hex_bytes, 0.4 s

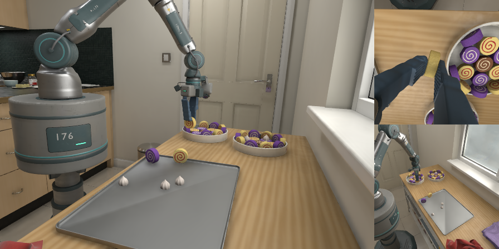R 27 221 1035, 0 100 -1, 57 1 82, 19. Base. Camera 335, 1 23 97, 100 -3 0

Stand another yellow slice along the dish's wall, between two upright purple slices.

8D0A7681D7F3807849CBC800800800
